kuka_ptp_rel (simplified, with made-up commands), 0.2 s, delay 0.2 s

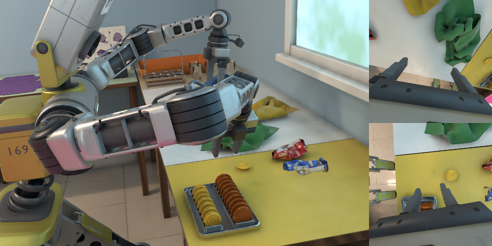R joints 108 33 -106 97 -57 67 -44, 427 -45 87, -12 39 -91, 98 19 -5, 48. L joints 115 44 -102 70 109 -108 29, 490 309 181, -14 0 -99, 4 -100 0, 110. Torso joints 238. Base. Camera 194 -941 514, 13 93 -35, 98 -17 -7

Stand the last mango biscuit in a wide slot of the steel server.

R: PTP_REL {A1 -9.45, A2 -2.35, A3 5.21, A4 -9.55, A5 5.93, A6 -0.66, A7 -12.77}
